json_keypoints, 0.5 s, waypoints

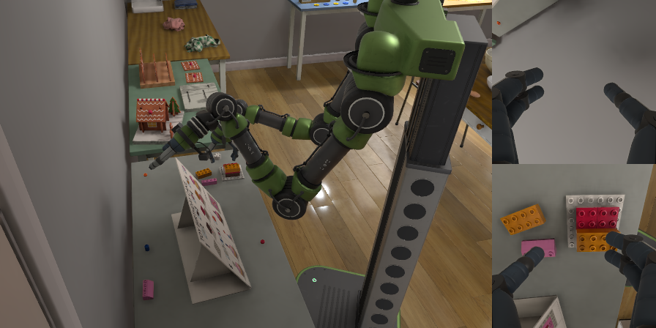R 605 -186 834, -1 -2 -100, -85 -53 2, 71, tips 0 -44 145, 12 44 146, -12 44 146. L 617 291 1159, 71 0 -71, 6 100 6, 70, tips 0 44 145, 12 -43 146, -12 -43 146. Base. Camera 115 1151 1843, 23 -78 -59, -96 -28 0
{"right": {"points": [605.6, -184.0, 954.4, 643.3, -162.1, 833.6, 566.1, -210.3, 835.1], "thumb": [0.0, -44.1, 144.7], "index": [11.5, 44.1, 146.0], "middle": [-11.5, 43.8, 145.7]}, "left": {"points": [531.9, 290.8, 1243.7, 619.5, 335.9, 1161.7, 614.1, 246.0, 1156.1], "thumb": [0.0, 44.3, 144.8], "index": [11.5, -42.9, 145.5], "middle": [-11.5, -43.1, 145.9]}, "base": [0.0, 0.0, 0.000]}

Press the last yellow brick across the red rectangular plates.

{"right": {"points": [682.6, -165.4, 924.1, 714.7, -133.5, 804.0, 649.8, -196.8, 804.1], "thumb": [0.0, -44.2, 144.7], "index": [11.5, 43.8, 145.5], "middle": [-11.5, 43.9, 145.6]}, "left": {"points": [532.3, 290.9, 1243.4, 619.9, 336.2, 1161.4, 614.5, 245.8, 1155.8], "thumb": [0.0, 44.6, 144.8], "index": [11.5, -43.3, 145.5], "middle": [-11.5, -43.2, 145.9]}, "base": [0.1, -0.2, 0.000]}
